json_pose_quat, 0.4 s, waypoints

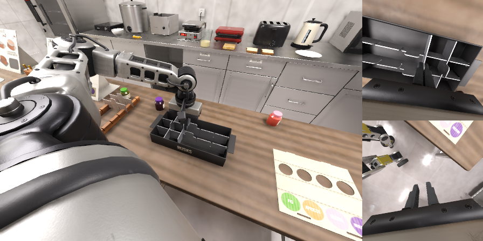R 301 -300 1062, 0 0 -100, 96 -30 0, 19. L 363 337 931, 0 0 -100, -43 90 0, 1. Base. Head 48 44. Camera 95 61 1335, 48 53 -69, 74 -67 0
{"right": {"position": [0.301, -0.300, 1.062], "rotation": [0.000, 0.805, 0.593, 0.000], "gripper": 0.019}, "left": {"position": [0.363, 0.337, 0.931], "rotation": [0.002, -0.223, 0.975, 0.000], "gripper": 0.001}, "base": [0.000, 0.000, 0.000], "head": [0.839, 0.768]}

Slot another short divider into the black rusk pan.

{"right": {"position": [0.300, -0.300, 1.062]}, "left": {"position": [0.364, 0.336, 0.910], "rotation": [0.001, -0.223, 0.975, -0.001], "gripper": 0.000}}
